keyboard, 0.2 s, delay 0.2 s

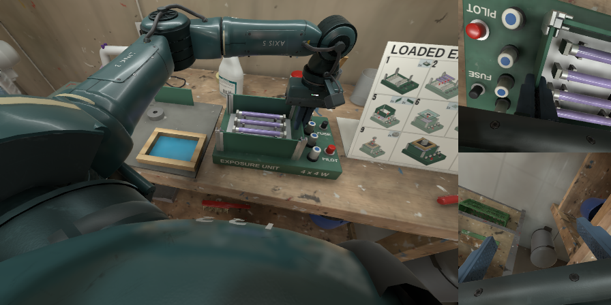R 450 267 -82, 1 100 0, -42 0 91, 110. L 192 332 377, 0 100 0, -99 0 16, 3. Base. Head 36 50. Camera 430, 0 77 64, 100 0 0

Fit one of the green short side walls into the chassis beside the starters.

L> r1 z13
